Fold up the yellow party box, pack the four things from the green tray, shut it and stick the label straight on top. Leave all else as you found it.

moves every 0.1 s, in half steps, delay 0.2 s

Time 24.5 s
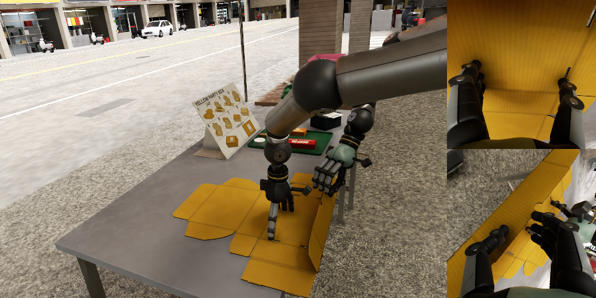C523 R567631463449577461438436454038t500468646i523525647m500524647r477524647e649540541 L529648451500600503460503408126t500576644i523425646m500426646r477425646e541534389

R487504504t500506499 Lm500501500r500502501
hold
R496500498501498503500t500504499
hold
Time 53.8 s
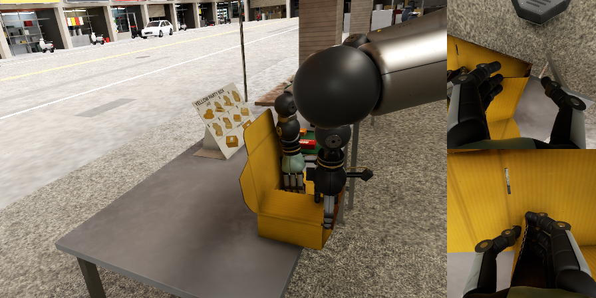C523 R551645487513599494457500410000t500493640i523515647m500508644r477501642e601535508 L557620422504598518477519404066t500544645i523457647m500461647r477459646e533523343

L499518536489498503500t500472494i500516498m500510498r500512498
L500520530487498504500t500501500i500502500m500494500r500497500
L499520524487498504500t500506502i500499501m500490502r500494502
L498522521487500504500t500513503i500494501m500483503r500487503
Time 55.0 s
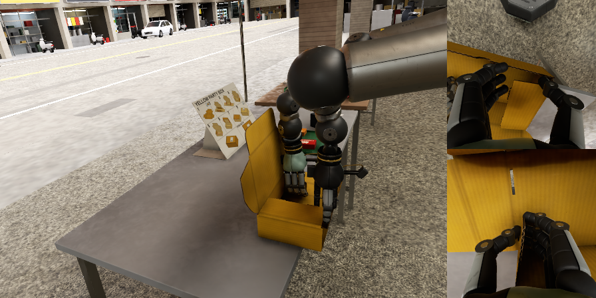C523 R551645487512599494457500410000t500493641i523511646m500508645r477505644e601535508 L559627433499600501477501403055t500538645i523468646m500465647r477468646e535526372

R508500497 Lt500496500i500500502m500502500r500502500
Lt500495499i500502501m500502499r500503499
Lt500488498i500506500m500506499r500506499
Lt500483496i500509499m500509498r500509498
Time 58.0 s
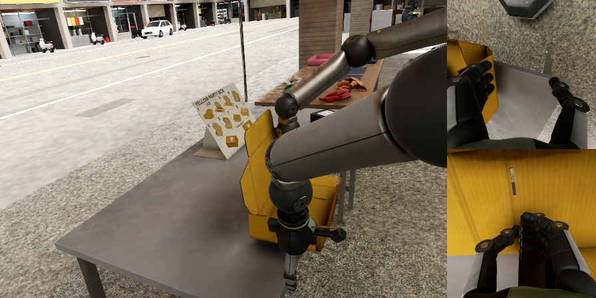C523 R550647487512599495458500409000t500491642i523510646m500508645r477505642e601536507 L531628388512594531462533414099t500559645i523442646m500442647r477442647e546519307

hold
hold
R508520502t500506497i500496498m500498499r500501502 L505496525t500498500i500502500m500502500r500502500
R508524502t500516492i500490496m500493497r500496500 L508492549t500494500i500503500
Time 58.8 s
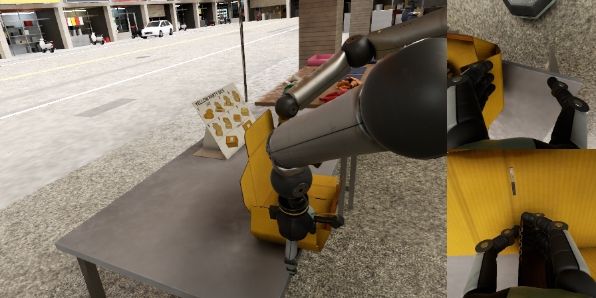C523 R550647487512599495458500409000t500492642i523509646m500507644r477504642e601536507 L533626397512595530462532413095t500556645i523444646m500444647r477444647e543519313

L514490548495500502500t500498500i500506500m500504500r500505500e477494553
L514492548494500503500t500496500i500506500m500505500r500505500e479496554
L513496545494500503500t500497500i500505500m500505500r500505500e480496555
L514496543492500503500t500496500i500505500m500505500r500505500e483500554
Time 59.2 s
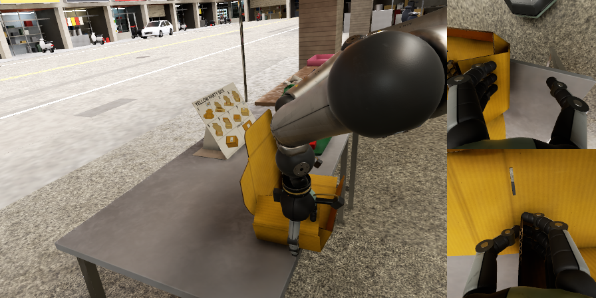C523 R550647487511599495458500409000t500492642i523509645m500507644r477504642e601536507 L536623407510596526462528412087t500554645i523451646m500450647r477449647e538518323

L512500542492500503500t500493500i500504500m500505500r500505500e485504555
L513504540491500504500t500495500i500505500m500505500r500505500e486502562
L514506539491500504500t500493500i500505500m500505500r500505500
L512508538491500504500t500496500i500505501m500505500r500505500
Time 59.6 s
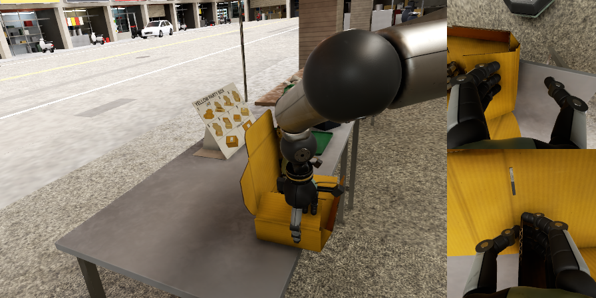C523 R550647487511599495457500409000t500492642i523509645m500507644r477504642e601536508 L539623416508598520461522410076t500549645i523456646m500456647r477455647e534518335

L512510538488500505500r500505500
L511512535486500506500t500497500m500502500r500503500
L509514530486500506500t500496500i500499500
L508518520486500506500t500495500r500501500
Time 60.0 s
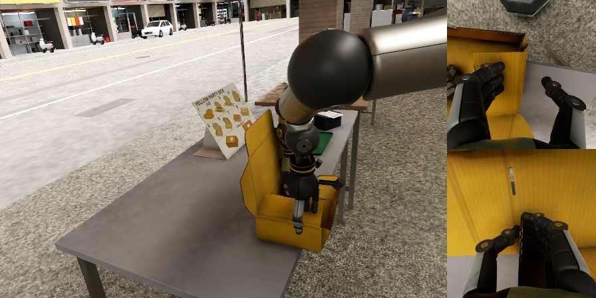C523 R550647487511599495457500410000t500492642i523509645m500507644r477504642e601536508 L542624423504599513460513409065t500545645i523465646m500462646r477461647e532518348

L506522514485500508500t500495500
L506524514487500507500t500497500i500498501m500502500r500503500
L504516509491500504500t500498500i500495501m500499500r500501500
L501510503i500493502
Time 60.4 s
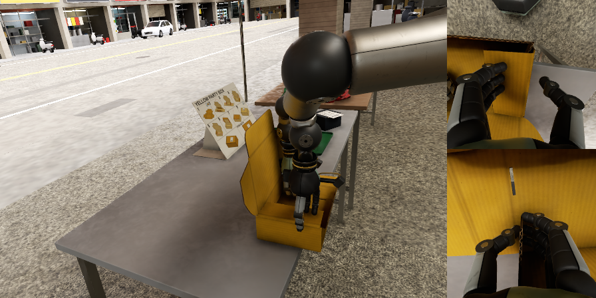C523 R550647487511599495457500409000t500492642i523509645m500507644r477504642e601536508 L543628427500600502460502409060t500541645i523468645m500463646r477462647e532520361

Li500492502m500499500
Li500493501
hold
L503508499t500498500i500501500m500501500r500501500
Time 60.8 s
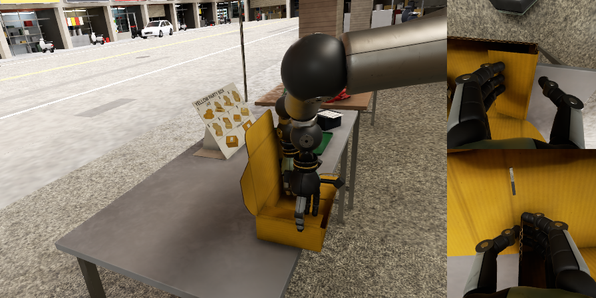C523 R550647487511599495457500409000t500492642i523509645m500507644r477504642e601536508 L543629427499600500460499408059t500540645i523463647m500463646r477463647e533521366

L505530498t500496499i500503500m500502500r500502500
L506546497t500490498i500507499m500505499r500505499e504524513
L505546496t500480496i500512499m500510499r500511499
L500536496t500481496m500510499r500511499
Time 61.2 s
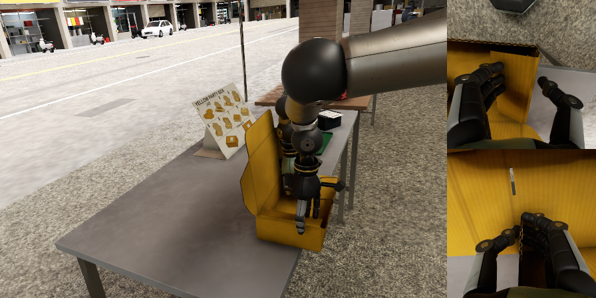C523 R550647487511599495457500410000t500492642i523509645m500507644r477504642e601536508 L544633427499600500460499408056t500538645i523463647m500464646r477464647e533522366

L500530496t500488497i500509499m500508499
L499526497t500490498i500508499m500508499r500508499
L501526498t500490498i500507499r500507499
L500526496t500488498m500506500r500506499
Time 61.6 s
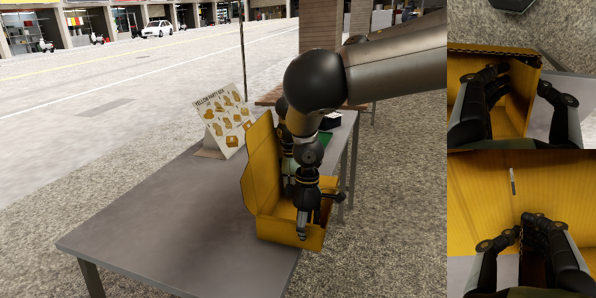C523 R550647487511599495457500410000t500492642i523509645m500507644r477504642e601536507 L544639426499600500460499408035t500526643i523473645m500473645r477474645e534526367

L500526496496500503500t500487497r500505500
L498528495494500503500i500505500m500505500r500505500
L498530495490498502500t500487497i500506500r500506500
L499530493490498502500t500486496m500506500
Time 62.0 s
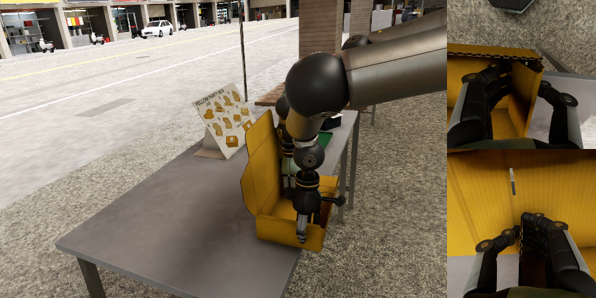C523 R550647487511599495457500410000t500492642i523509645m500507644r477504642e601536507 L544641426497600500460499408030t500524643i523476644m500476644r477477644e534528367

L498528490492500503500t500485496i500506500
L498530487497500501500t500484495r500507499
L496528482507500495500i500507499m500506499
L495526479516500490500t500483494m500507499r500507499
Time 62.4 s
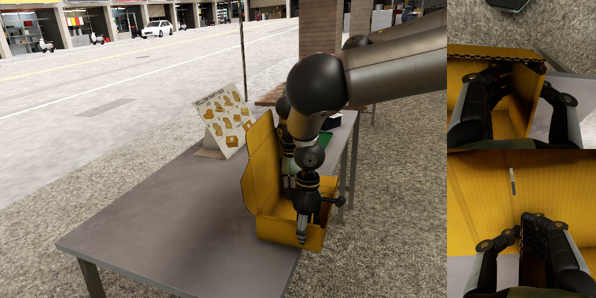C523 R550647487511599494457500409000t500492642i523509645m500507644r477504642e601536507 L544642426496600497460495408030t500524643i523477644m500477644r477477645e534528370

L494526477520500488500
L495526475523500487500t500484495i500509499m500509499r500509499
L497526476524500488500
L498524478524500488500t500486496i500512498m500512498r500513498
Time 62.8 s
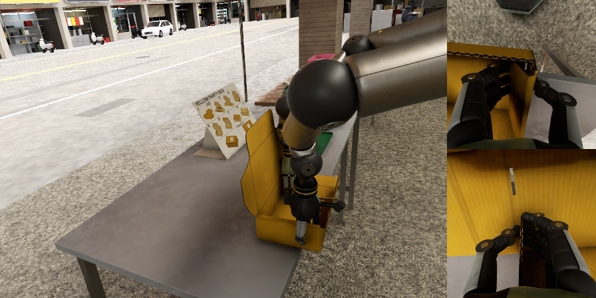C523 R550647487511599494458500409000t500492642i523509645m500507644r477504642e601536507 L543643425503599512460512409028t500520641i523474645m500474645r477475645e533529358

L498522478523500487500e510514438
L499520481522500489500t500488496i500515496m500515496r500515496
L500516482522500489500
L501512485519500490500t500489496i500517495m500517495r500518495
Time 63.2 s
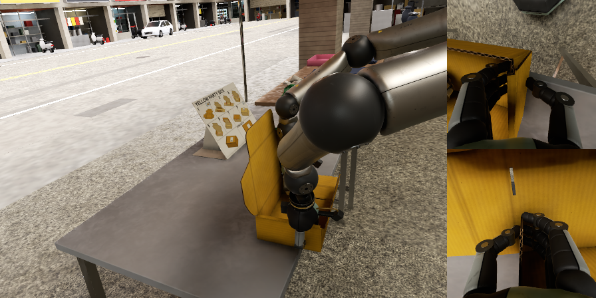C523 R550647487511599494458500409000t500492642i523509645m500507644r477504642e601536507 L542643423512594531462533414026t500514639i523471647m500471647r477471647e534531342

hold
Li500519494m500519494r500520494
L504508488501500498500
Lt500490498i500520494m500520494r500521494
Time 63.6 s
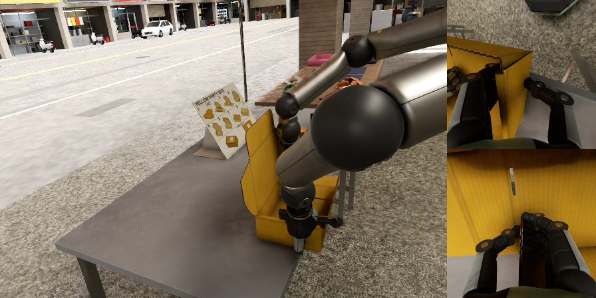C523 R550647487511599494457500409000t500492642i523509645m500507644r477504642e601536508 L542644423516590541464544418024t500512637i523470647m500470647r477471647e536533334

Lt500489497r500521493
L504508488499500497500
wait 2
L504506488507500495500i500521493m500521493r500522493
L502504488516500490500
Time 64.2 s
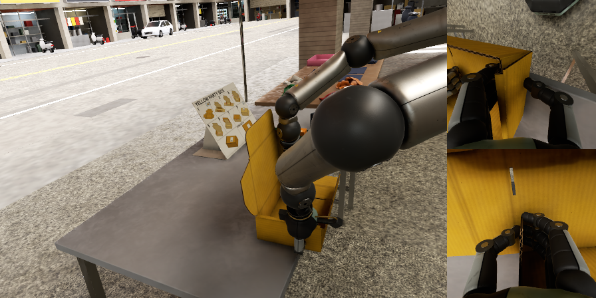C523 R550647487511599494458500409000t500492642i523509645m500507644r477504642e601536508 L542644423516590541464544418023t500511637i523470647m500471647r477471647e537533334

L502502488519500490500
L502502488519500490500
L502502488513500493500
L504502488506500497500
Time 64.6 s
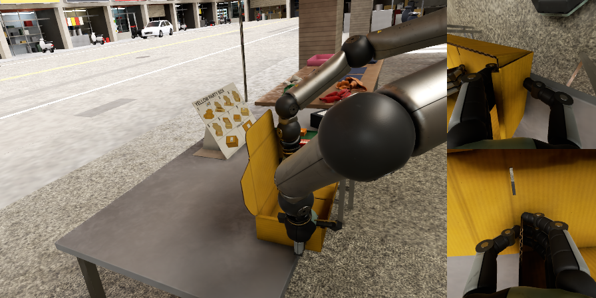C523 R550647487511599494458500409000t500492642i523509645m500507644r477504642e601536508 L542643423519585549466552422022t500511637i523471647m500471647r477471647e538535330

hold
hold
hold
L504496493497500501500t500495499i500510497m500510497r500511497
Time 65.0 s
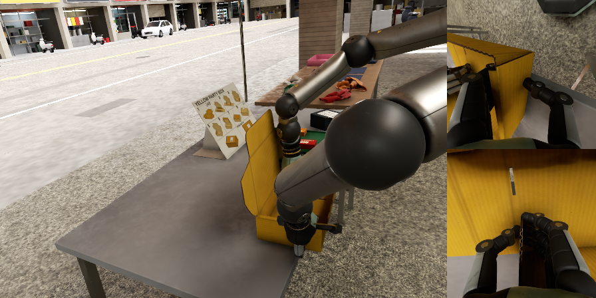C523 R550647487511599494458500409000t500492642i523509645m500507644r477504642e601536508 L542643423521582553467557425022t500511637i523471647m500471647r477471647e539536327

L505492496492500503500t500500499i500499500m500499500r500499500
L504488497489500503500t500500499
L503486499489500503500t500499499
L503484504489500503500
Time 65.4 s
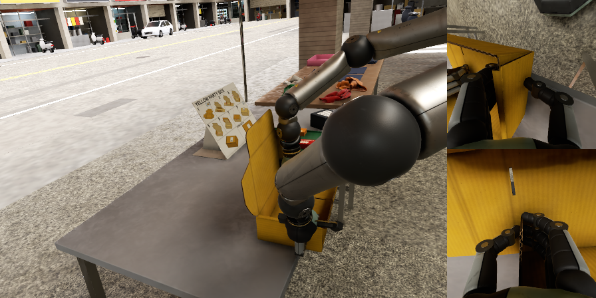C523 R550647487511599495458500409000t500492642i523509645m500507644r477504642e601536508 L542642422519585549466553422026t500513638i523469647m500470647r477470648e539535328

L501486507488500505500
L503488508488500505500i500502500m500502500r500502500
L502486510488500505500t500498499e489482530
L502486510488500505500t500497499i500503500m500503500r500503500
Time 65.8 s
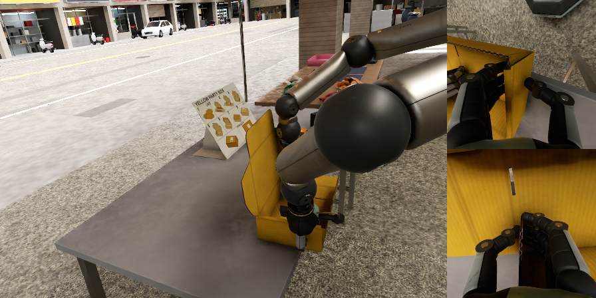C523 R550647487511599495458500409000t500492642i523509645m500507644r477504642e601536508 L543640422516590541464544418027t500514638i523469648m500469648r477469648e537532332

L502486510488500505500t500506505i500505498m500505498r500505498
L502476505500500500500t500497502i500509497m500509497r500509497
L500466500514500494500t500486496i500512496m500512496r500512496
L497470494523500490500t500472486i500514496m500514496r500514496
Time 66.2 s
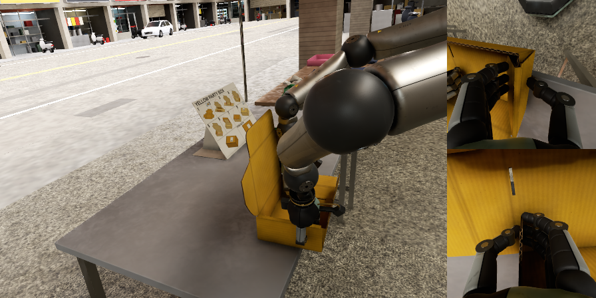C523 R550647487511599495458500409000t500492642i523509645m500507644r477504642e601536507 L543637423513593534463537415030t500519642i523471647m500471647r477472647e535529337

L497482492527500487500t500473485
L498494495529500488500t500475486i500511498m500511498r500511498
L497502496526500489500t500479489i500511498m500510498r500511498
L498510499512500495500i500512497m500512497r500512497
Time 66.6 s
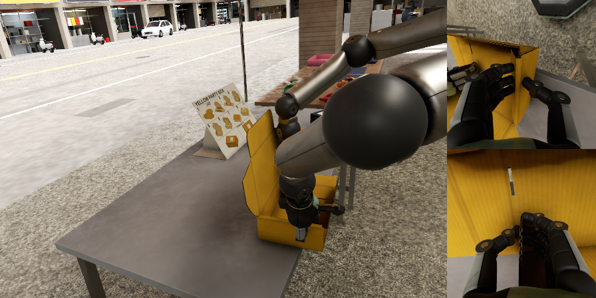C523 R550647487511599495457500409000t500492642i523509645m500507644r477504642e601536508 L542632422520585549467553422010t500508639i523480644m500480644r477481644e538528326

L498518504494500503500t500483491i500513496r500513496
L503524508477500510500t500485492i500513496r500513496
L503532511468500513500t500490496e475494566
R508524502498500495500 L503538511463500515500t500492498i500511497m500511497r500511497
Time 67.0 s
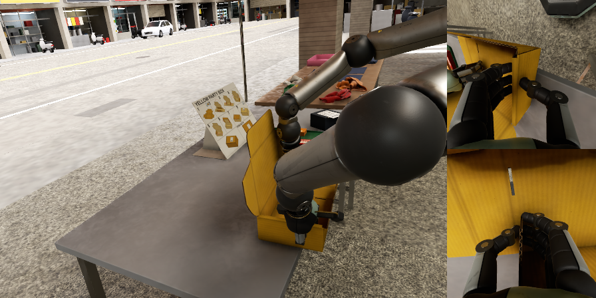C523 R550647487511599495458500409000t500492642i523509645m500507644r477504642e601536507 L542633421521582554467558425008t500505638i523479645m500480645r477480646e540531322

L503544511460500515500t500495500i500510498m500510498r500510498
L504550513460500515500t500497501i500510498m500509498r500509498
L504554513459498515500t500499502i500509498m500509498r500509498
L505560516458500516500t500500503i500509498m500508498r500508498
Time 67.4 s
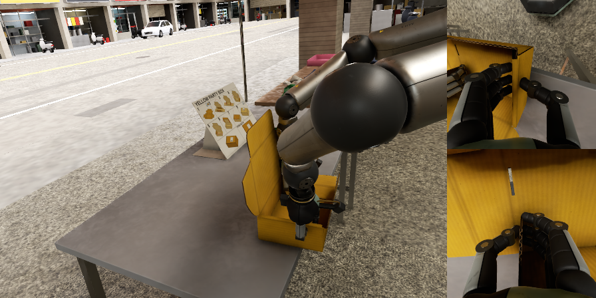C523 R550647487511599495458500409000t500492642i523509645m500507644r477504642e600536506 L542634422512593534462536415009t500504636i523477646m500478646r477478646e535527334

L505558512458500516500t500497501i500507499m500506499r500506499
L505554507458500516500t500494497i500502500m500502500r500502500e507520630
L504548505462500516500t500502501i500500501m500499501r500500501e515520623
L503536499474500511500t500496499i500502500m500502500r500502500
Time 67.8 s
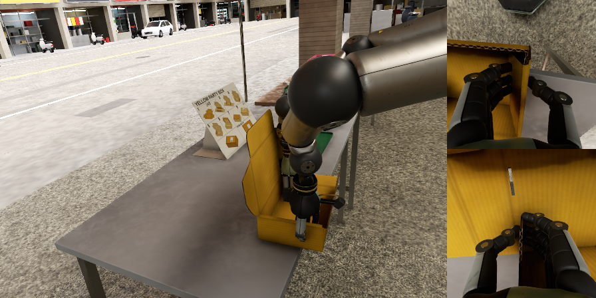C523 R550647487512599495458500409000t500492642i523509645m500507644r477504642e601536507 L543640425502600508460508409023t500518643i523477646m500477645r477478646e533527356

Lt500489497i500507499m500506499r500507499
Lt500479493i500512498m500511498r500511498
L498518490t500473489i500514497m500514497r500514497
Lm500513497
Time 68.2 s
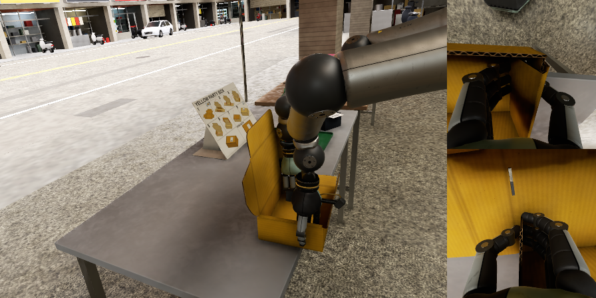C523 R550647487512599494458500409000t500492642i523509645m500507644r477504642e601536507 L544644426496600495460494409030t500523644i523474646m500475646r477476646e535529371

Lt500476490r500512497
Lt500481493i500510498m500509498r500510498
L501514494500500500500t500492497i500504499m500504499r500504499
L503508495505500496500t500501500i500500501m500500501r500500501
